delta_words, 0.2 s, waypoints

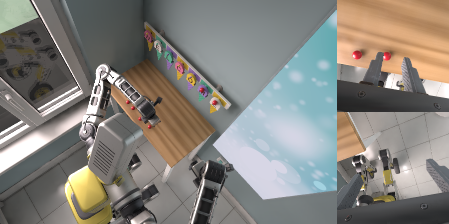R 198 891 120, 0 100 0, 54 0 -84, 110. L 2 1079 457, 16 98 13, 64 0 -77, 33. Base. Camera 1178, 7 90 43, 100 -8 0

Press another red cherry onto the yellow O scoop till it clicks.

R right 0 L left 14 down 37 near 2 tipnear 6 tipleft 7 B500500500
